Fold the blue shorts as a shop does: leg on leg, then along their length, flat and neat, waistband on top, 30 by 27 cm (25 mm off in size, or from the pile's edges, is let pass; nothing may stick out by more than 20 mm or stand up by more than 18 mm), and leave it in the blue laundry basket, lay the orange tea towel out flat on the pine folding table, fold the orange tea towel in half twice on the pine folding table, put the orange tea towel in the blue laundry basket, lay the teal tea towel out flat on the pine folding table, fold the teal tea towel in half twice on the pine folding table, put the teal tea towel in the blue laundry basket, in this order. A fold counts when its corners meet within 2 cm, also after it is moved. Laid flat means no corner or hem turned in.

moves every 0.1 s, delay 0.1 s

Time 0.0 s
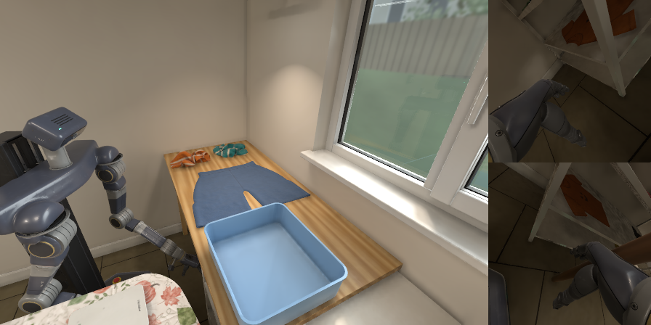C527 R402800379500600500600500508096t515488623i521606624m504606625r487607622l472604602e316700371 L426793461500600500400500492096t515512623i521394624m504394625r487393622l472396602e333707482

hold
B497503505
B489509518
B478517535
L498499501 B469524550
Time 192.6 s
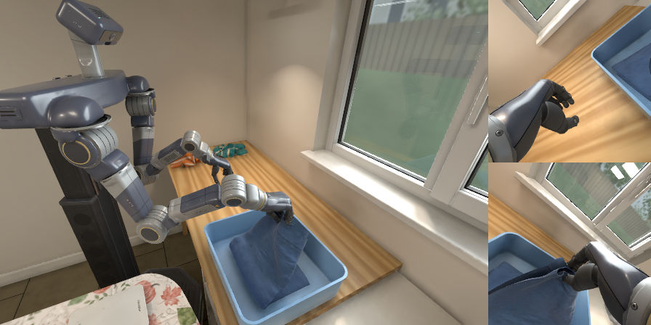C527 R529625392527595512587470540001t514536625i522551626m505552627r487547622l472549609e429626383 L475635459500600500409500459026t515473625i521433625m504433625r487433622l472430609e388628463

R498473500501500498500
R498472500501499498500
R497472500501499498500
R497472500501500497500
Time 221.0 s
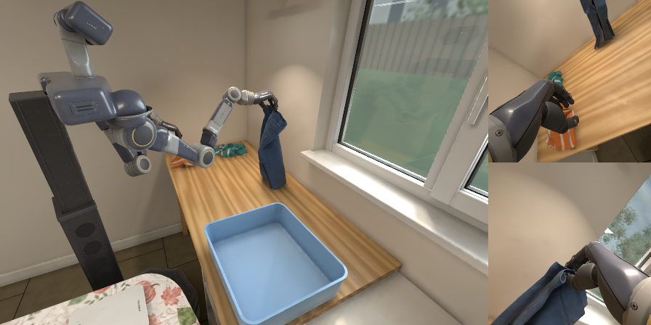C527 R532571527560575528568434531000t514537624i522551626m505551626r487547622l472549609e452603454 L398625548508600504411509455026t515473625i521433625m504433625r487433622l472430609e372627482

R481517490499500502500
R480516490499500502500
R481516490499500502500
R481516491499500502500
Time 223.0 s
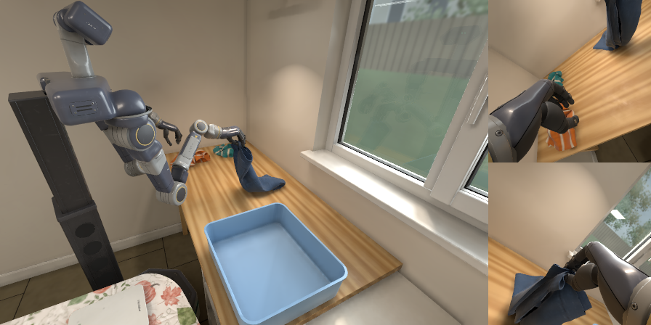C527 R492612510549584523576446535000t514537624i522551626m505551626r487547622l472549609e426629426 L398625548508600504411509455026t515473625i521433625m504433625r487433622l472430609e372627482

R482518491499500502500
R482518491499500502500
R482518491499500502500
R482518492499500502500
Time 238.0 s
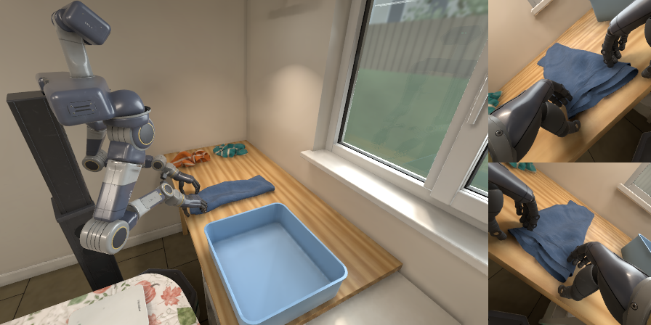C527 R438681464502598519584488554054t514512625i521581625m504581624r488582622l473583609e402618363 L426681500514599492402512482044t515483624i521423625m503424625r487423622l473422609e316626495

R502503501501500499500i500495500r500495500l500494500 L502502500500500498500i500504500r500505500l500505500
R502503501502500498500i500495500m500496501r500495500l500494500 L503503501500500497500t500495500i500504500m500506500r500506500l500505500
R503503501502500497500t500505500i500495500m500495500r500495500l500494500 L502503501501500497500t500495500i500504500m500505500r500506500l500505500
R503503501502500497500t500505500i500495500m500495500r500495500l500494500 L502503501501500497500i500504500m500505500r500506500l500505500
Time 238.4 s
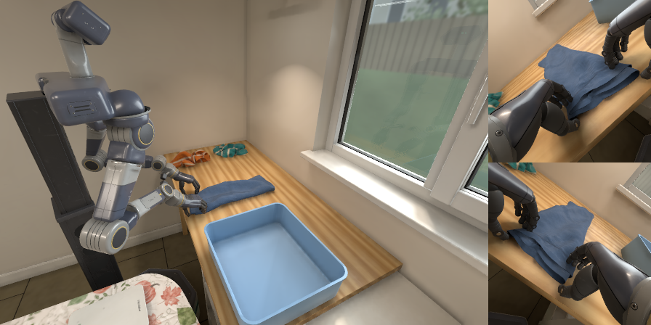C527 R439680464503598521583486554048t515514625i521575625m504577626r488576622l472575609e402617363 L426681500517598492403515482036t515480625i521428625m504430625r487429622l472428609e315625495

R504503501t500505500i500495500m500494500r500495500l500494500 L503503501500500497500t500495500i500504500m500506500r500506500l500505500
R504503501501500498500t500506500i500495500m500494500r500495500l500495500 L503503501500500497500t500494500i500504500m500505500r500506500l500505500
R504503502502500497500t500506500i500495500m500494500r500495500l500495500 L503503501501500498500t500494500i500504500m500506500r500506500l500505500
R503503501502500497500t500506500i500495500m500494500r500495500l500495500 L503502500501500498500t500494499i500504500m500506499r500506500l500505500
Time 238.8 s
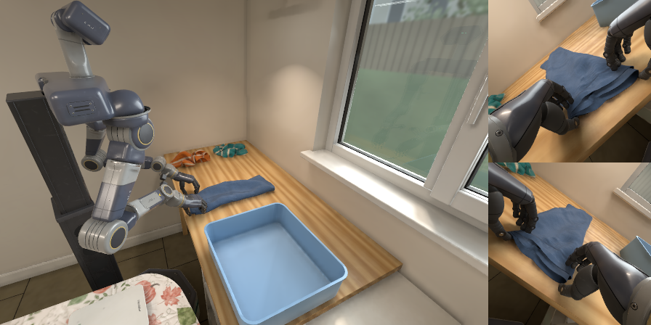C527 R440680465506597523583482553039t515516625i521569625m504571626r488569622l472568609e401617364 L428680501521598493404519482026t515475625i521433625m504436626r487437622l472434609e315625495

R504503501501500497500t500507500i500495500m500494500r500495500l500495500 L503502500t500494499i500504500m500506499r500506500l500505500
R504502501501501497500t500507500i500495500m500494500r500495500l500495500 L503502501500500499500t500494500i500504500m500506500r500506500l500505500
R504502501t500507500i500495500m500494500r500494500l500496500 L504502501i500504500m500505500r500506500l500505500
R504501501501500499500t500507500i500495500m500494500r500494500l500495500 L504502500t500495500i500505500m500505500r500506500l500505500
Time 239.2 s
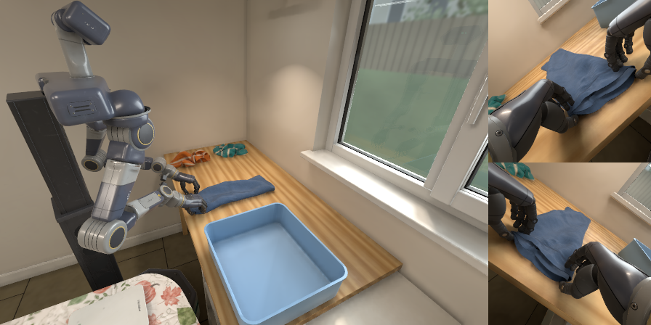C527 R441680465509597524582479553029t515521625i521563625m504565626r488564622l472563609e401617364 L429681501522597494404521482017t515471624i521437625m504441625r487443622l472440609e315626495

R504501502t500507499i500495500m500494499r500494500l500495500 L503502500t500493500i500505500m500506500r500506500l500505500
R503501502t500507499i500495500m500493499r500494500l500495500 L503502500t500493499i500505500r501506499l501505500
R503501501t500507500i500495500m500494500r500494500l500495500 L503502500t500492499i500505500m500506500l501505500
R503500501i500495500m500494500r500494500l501495500 L502503500t501492499i500505500m500506500l500505500
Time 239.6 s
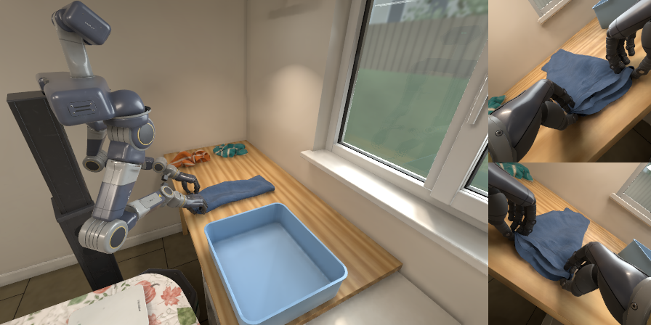C527 R443680466510596525582478553015t515528624i521557626m504557626r488556622l472556609e401618365 L430681501523597494404521482006t514466625i521443626m504448626r487452622l472447609e317626494

R503501502t499506500i500494500m500494500r500494500l501495500 Li500506500m500505500r500501500l500504500
Rt499508499i500494499m500493499r500494500l500495500 L500504500t501498499i500507499m500501499
R502501501t499505499i500493498m500493499 Li500508498
R502502501t500509498i500495498m501497498l500498500 Lt502486496i499507497m500504498
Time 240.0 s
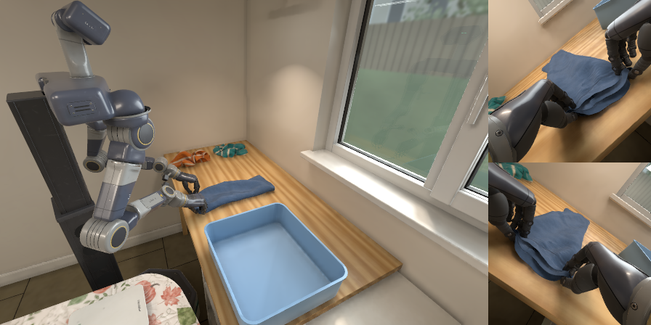C527 R444680467510596525582478553007t516530625i521552626m503552626r488548622l472550609e401619365 L431680501523597494404522482003t514466625i522447626m504450626r488453621l472451609e317626494

Rt501520494i499490497m501495497 Lt503475492i498511495m501508497
Rt502531489i498485494m501493496 Lt504465486i498516493m501510496
Rt503533486i497482492m501491496 Lt504466485i498517492
Rt503532486
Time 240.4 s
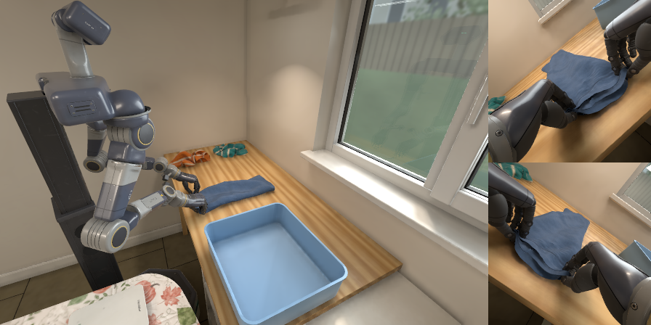C527 R444680467510596525582478553003t516533625i522551626m504550625r488547622l472549609e401619366 L431680501523597494404521482000t514464625i519448626m504450626r488453621l472451609e317626494

R500503500t503533485i496481491m501490495 Lt505467485
hold
Li494514493
hold
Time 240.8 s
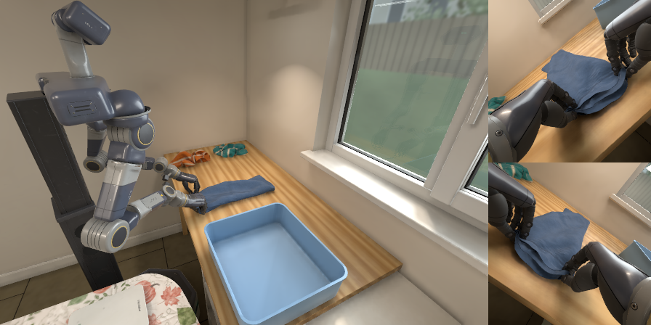C527 R444680467510596525582477553001t516535625i522552626m506550625r488547622l472549609e401619366 L431680501523597494404522482000t515463625i526450625m504450626r488453621l472451609e317626494

hold
Li493512494
R500500499500500500500 L499502500
R501494500 L499496500500500500500i493513494
R503488501500499500500 L500489500
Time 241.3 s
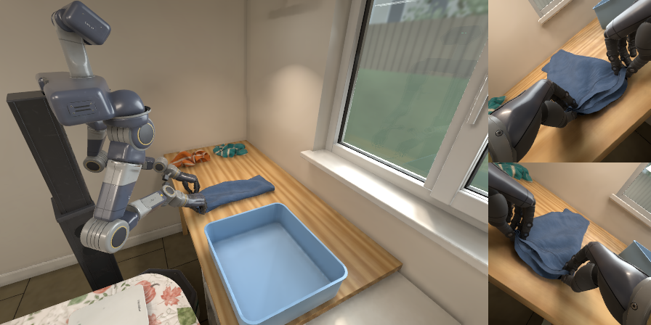C527 R444679467510596525582477553001t516535625i522552626m506550625r488547622l472549609e401619365 L431680501523597494404521482000t514462625i525450625m504450626r488453621l472451609e317626494

R503485501 L500485500500499499500m501511494
R503485501500499500500 L500485500i495515493
R503485501 L501485500500499499500
R504485501500499499500 L502485500
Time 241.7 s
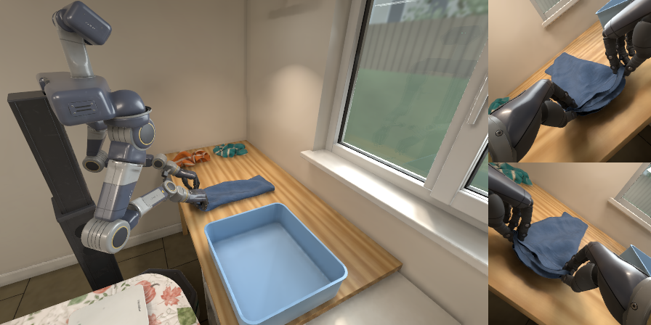C527 R446673468510596525581478554001t516535625i522552626m506549625r488547622l472549609e402618364 L431673501524597494405523480000t514462625i524449625m506448627r488453621l472451609e316626494

R505485501 L503485501501499499500
R506486502501500498500 L505486502501499498500
R507487502 L506486502
R507487502500499499500 L507486503500500499500
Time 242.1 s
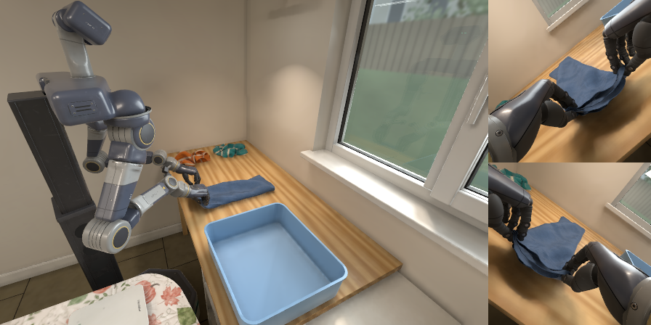C527 R449667469512596526580475554001t516535625i522552626m506549625r488547622l472549609e403618365 L434667502526596495405524480000t514462625i524449625m506448627r488453621l472451609e318627493

R508487503500499499500 L508487503
R507489502 L507489502500499499500
R503494501500500499500 L503494501
R500498500 L500498500
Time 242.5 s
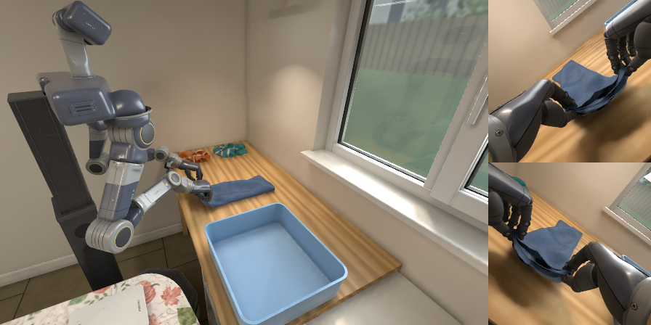C527 R452662470513596526580475555001t516535625i522552626m506549625r488547622l472549609e404619366 L437663503527596495406526479000t514462625i524449625m506448627r488453621l472451609e321628491

hold
hold
hold
R504493501500500499500 L503493502501500499500
R508486503 L506486504501499498500
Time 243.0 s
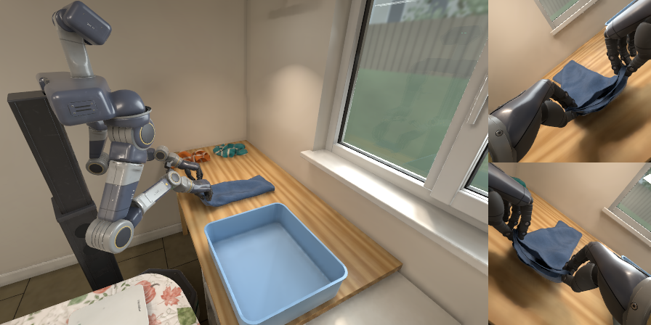C527 R453661470514596526579474555001t516535625i522552626m506549625r488547622l472549609e404620366 L437662504528596496406526479000t514462625i524449625m506448627r488453621l472451609e322628491

R510482505501499499500 L508482505
R511480506501499498500 L509480506500498499500
R513478506501499498500 L509478507500498498500
R514477506501499498500 L510477507501498498500
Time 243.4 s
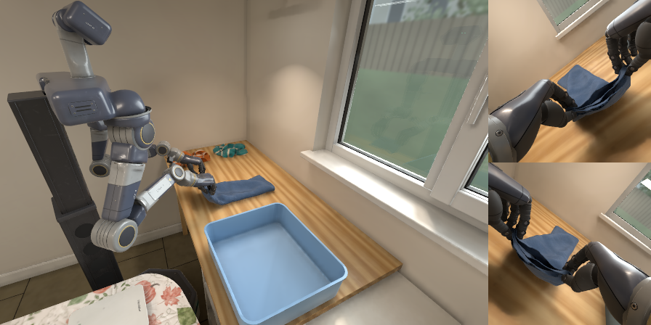C527 R458653473515595527578472556001t516535625i522552626m506549625r488547622l472549609e406622369 L441653507530595496407529476000t514462625i524449626m506448627r488453621l472451609e328630488

R514475507501499497500 L511475507501498498500
R515474507501498497500e508509516 L512474508501498498500
R516473508501498498500t502532486e508510520 L513473509501498498500
R517472509501498498500 L514471508501498497500
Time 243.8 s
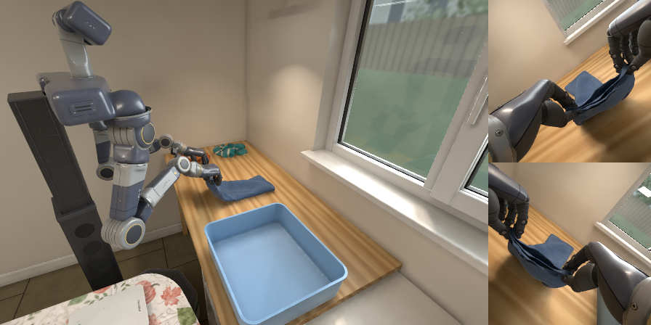C527 R465641476518594529575468557001t516535625i522552626m506550625r488547622l472549609e408626377 L447642510533594499409532474000t514462625i524449626m506448627r488453621l472451609e339632483

R518470509502498498500 L515470509501498497500
R518469509502499498500 L515470509501498498500
R519468510502499497500 L516469509501498498500
R519468511502498497500 L516468509501498497500e541493488
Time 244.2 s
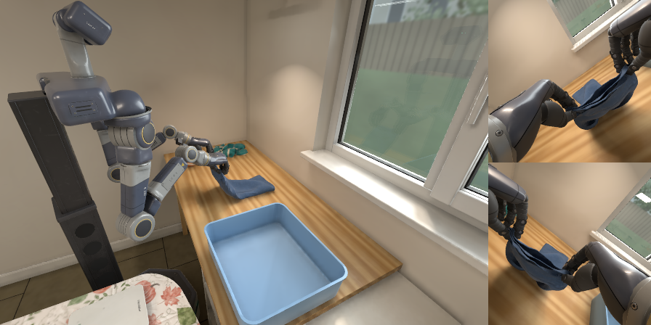C527 R474628481520593532573464558001t516535625i522552626m506550625r488547622l472549609e410631392 L455629514537593501411535472000t514462625i524449626m506448627r488453621l472451609e355632478

R519467511501498498500 L516467509501498497500
R518466510501498498500 L516466509501497497500
R518465511502498497500 L515465510501497497500
R518465511502498497500 L515464509501498497500
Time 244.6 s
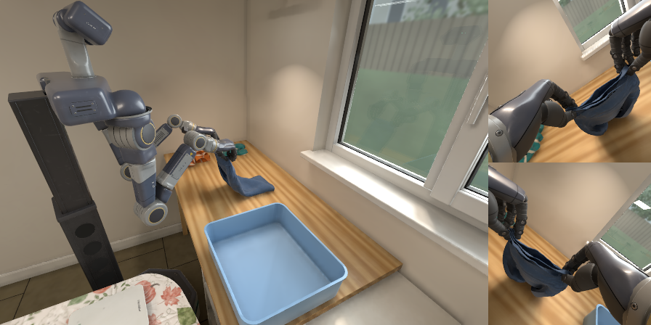C527 R483613486522591535570461560001t516535625i522552626m506550625r488547622l472549609e415632414 L463614519540591503414539469000t514462625i524449626m506448627r488453621l472451609e372627474

R518465511502498498500 L515464510501498497500
R518465512502498498500 L515464510501498497500
R517465512502498498500 L515464510502498498500
R516464511502498498500 L514464510502498498500e533477502
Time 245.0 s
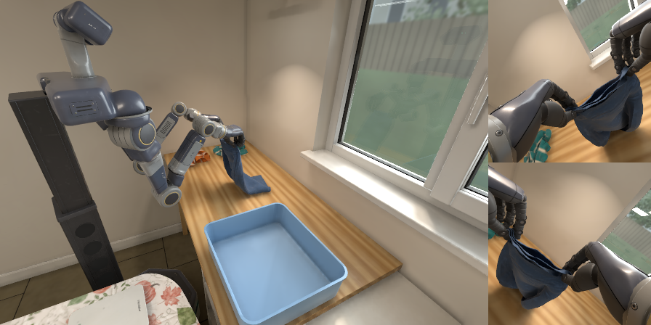C527 R491598491523590538567457561001t517535625i522552626m506550625r488547622l472549609e425627434 L470598523543590506416543467000t514461625i524449626m506448627r488453621l472451609e388618475

R515464510502498498500 L512465509501498497500e530476502
R513465510502498498500 L510464508501498497500
R510465509502498498500 L508464507501498497500
R508465507502498498500e517475526 L506465506501498497500
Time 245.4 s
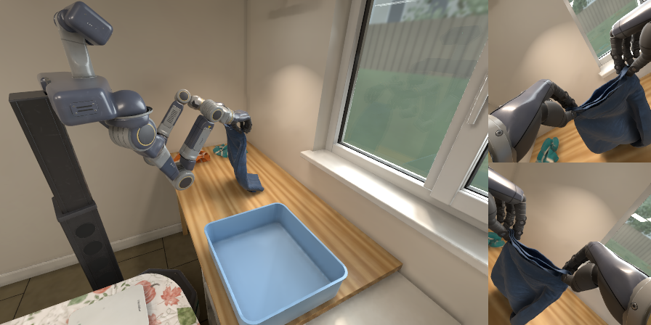C527 R498583496524588541563454562001t517536625i522552626m506550625r488547622l472549609e435617448 L476583528547588509419546465000t514461625i524449626m506448627r488453621l472451609e400608476

R507465506502499498500 L504465505501498498500
R506466506502499497500 L503466505501498498500
R505468506502499497500 L503467504502499497500
R504468505502498498500 L503468504502499497500
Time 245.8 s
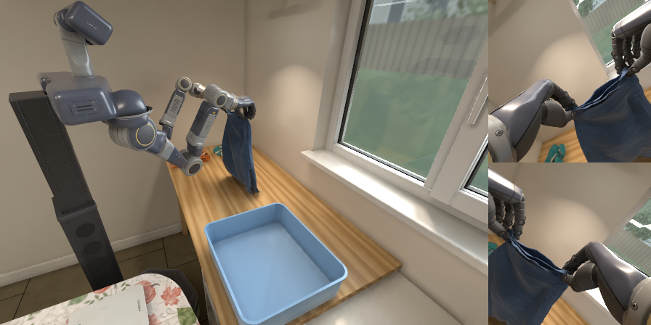C527 R502568499526586544560450562001t517536625i522552626m506550626r488547622l472549609e442606457 L479568530549586511421550464000t514461625i524449626m506448627r488453621l472451609e407599479

R503469504502498499500 L502469503501499497500
R502471504502499498500t502531486 L501471502501499498500e512479503
R502473503502499498500 L500473502501499498500
R501475502 L499475502501499498500
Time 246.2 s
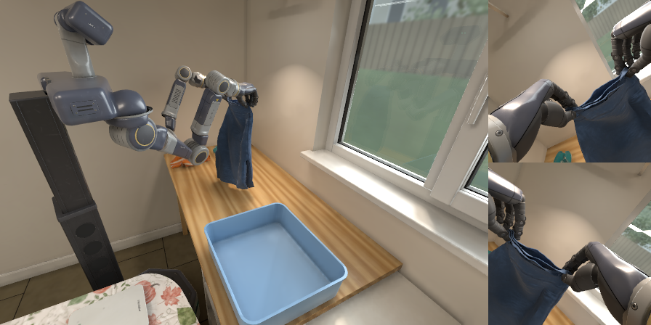C527 R504555501527584547558447562001t517536625i522553626m506550625r488547622l472549609e448596462 L480556531552585513423553463000t514461625i524449626m507448627r488453621l472451609e413590480

R500477502501499499500 L499477502501499498500
R499480502501499499500 L499480501501499498500
R499488501 L498488500
hold
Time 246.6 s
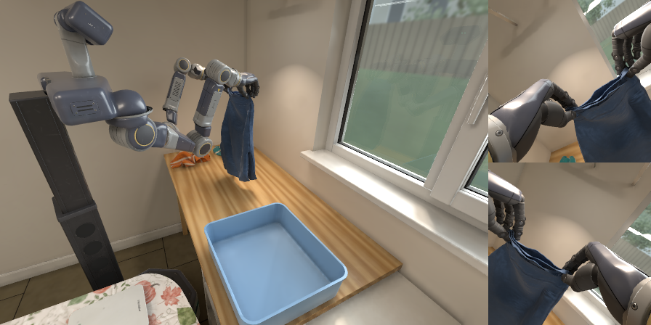C527 R504548502527584548557446562001t517536625i522553626m506550625r488547622l472549609e450591464 L480548532553583515425555463000t514461625i524449626m507448627r488453621l472451609e415586482

hold
hold
hold
R498499499 L498498499
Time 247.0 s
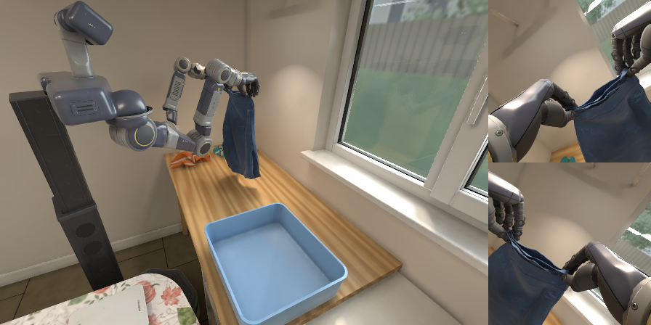C527 R504548502527584548557446562001t517536625i522553626m506550625r488547622l472549609e451590464 L480548532553583515425555463000t514461625i524449626m507448627r488453621l472451609e415585482

R497498499
hold
hold
hold
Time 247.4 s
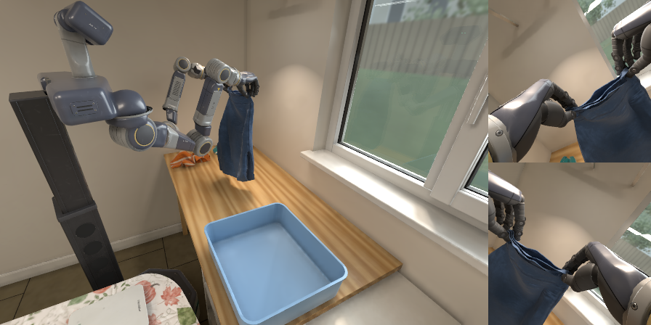C527 R504547502527583548557446562001t517536625i522553626m506550625r488547622l472549609e451590464 L480548532553583515425555463000t514461625i524449626m507448627r488453621l472451609e415585482

hold
hold
hold
hold
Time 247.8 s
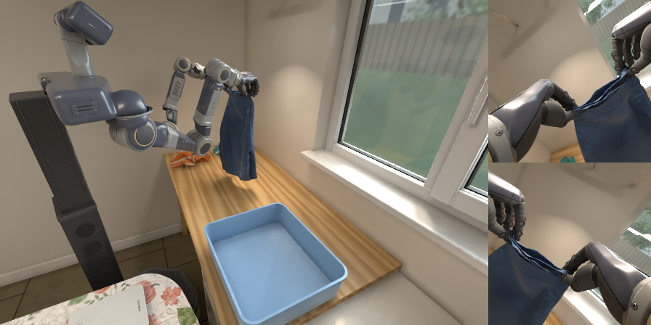C527 R504547502527583548557446562001t517536625i522553626m506550625r488547622l472549609e451590464 L480548532553583515425555463000t514461625i524449626m507448627r488453621l472451609e415585482

hold
hold
hold
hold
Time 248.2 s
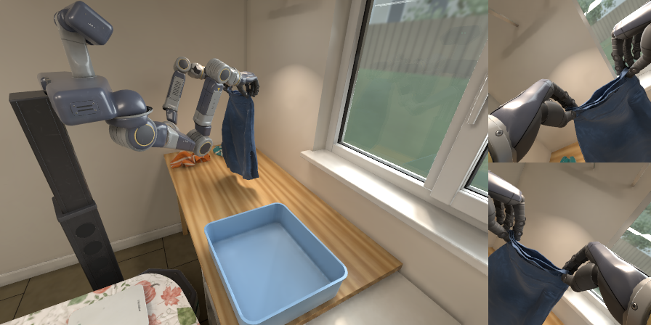C527 R504547502527583548557446562001t517536625i522553626m506550625r488547622l472549609e451590464 L480548532553583515425555463000t514461625i524449626m507448627r488453621l472451609e415585482

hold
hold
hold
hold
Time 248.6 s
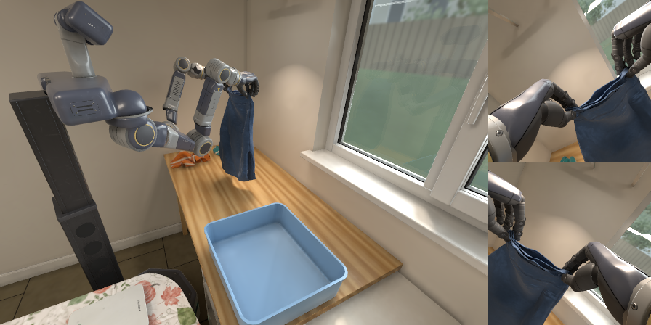C527 R504547502527583548557446562001t517536625i522553626m506550625r488547622l472549609e451590464 L480548532553583515425555463000t514461625i524449626m507448627r488453621l472451609e415585482

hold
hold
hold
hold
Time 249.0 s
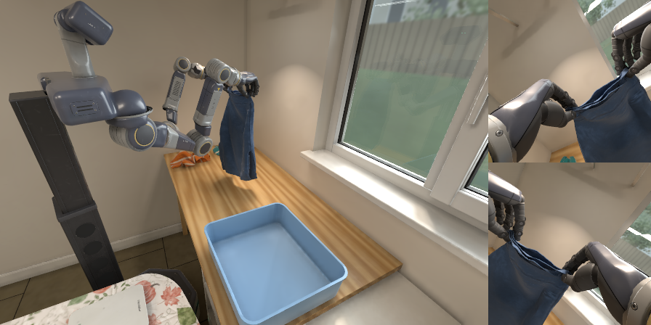C527 R504547502527583548557446562001t517536625i522553626m506550625r488547622l472549609e451590464 L480548532553583515425555463000t514461625i524449626m507448627r488453621l472451609e415585482

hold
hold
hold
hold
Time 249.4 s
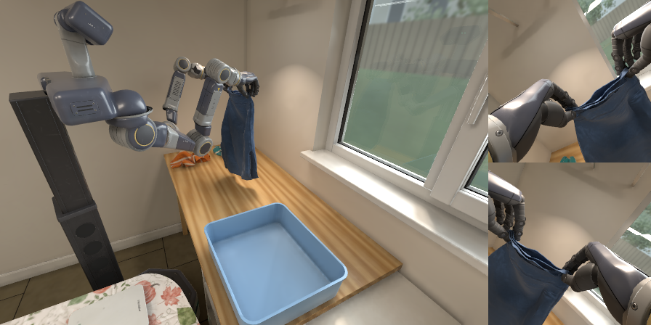C527 R504547502527583548557446562001t517536625i522553626m506550625r488547622l472549609e451590464 L480548532553583515425555463000t514461625i524449626m507448627r488453621l472451609e415585482

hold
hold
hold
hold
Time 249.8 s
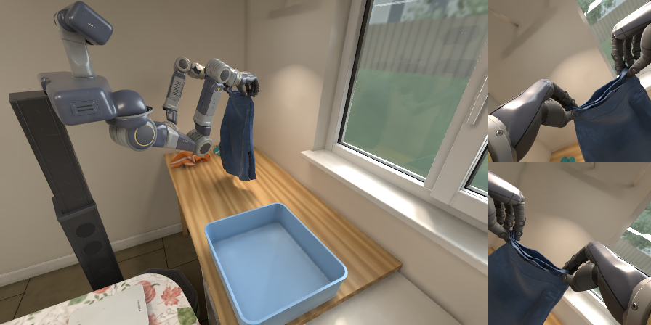C527 R504547502527583548557446562001t517536625i522553626m506550625r488547622l472549609e451590464 L480548532553583515425555463000t514461625i524449626m507448627r488453621l472451609e415585482

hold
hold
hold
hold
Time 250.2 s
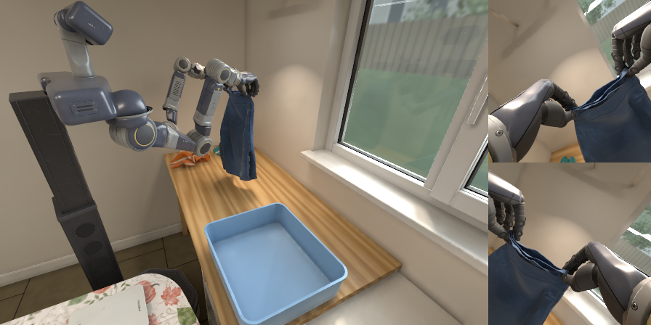C527 R504547502527583548557446562001t517536625i522553626m506550625r488547622l472549609e451590464 L480548532553583515425555463000t514461625i524449626m507448627r488453621l472451609e415585482

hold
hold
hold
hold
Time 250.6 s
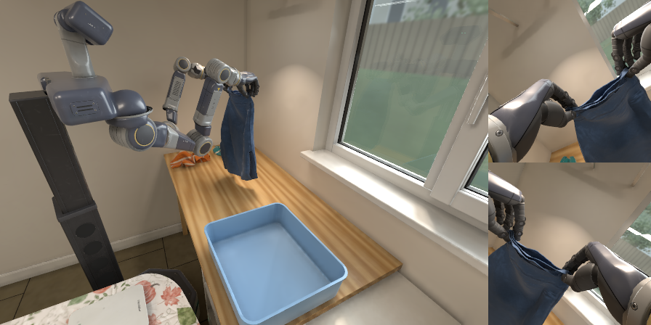C527 R504547502527583548557446562001t517536625i522553626m506550625r488547622l472549609e451590464 L480548532553583515425555463000t514461625i524449626m507448627r488453621l472451609e415585482

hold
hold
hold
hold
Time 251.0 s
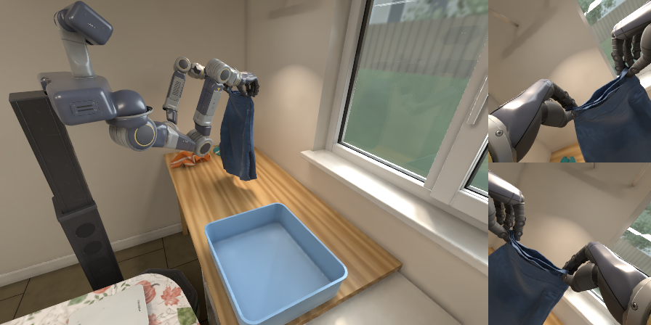C527 R504547502527583548557446562001t517536625i522553626m506550625r488547622l472549609e451590464 L480548532553583515425555463000t514461625i524449626m507448627r488453621l472451609e415585482

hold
R505497499500498499500 L502495497500498500500
R511495498501496499500 L507491495500496499500
R516493496501495499500 L511488492500495499500
